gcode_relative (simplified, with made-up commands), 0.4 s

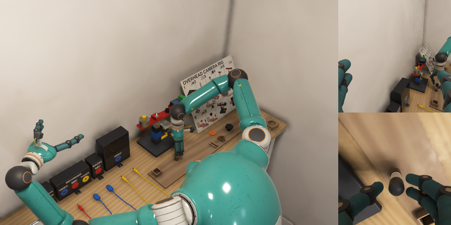R 402 -182 74, 0 -1 -100, -87 49 0, 33, tips 0 -26 145, 12 25 147, -12 25 147. L 467 343 469, 50 -87 -7, -87 -49 -11, 126, tips 0 75 145, 12 -74 147, -12 -74 147. Base. Camera -445 738 1297, 55 -56 -62, -70 -71 2

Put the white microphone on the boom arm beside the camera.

T1 G91 G1 X-0.1 Y0.5 Z-0.5 A0.0 B0.0 C0.0 S22.7
T1 M100 (thumb) 0.0 5.3 -0.1
T1 M100 (index) 0.0 -5.3 -0.1
T1 M100 (middle) 0.0 -4.9 -0.1
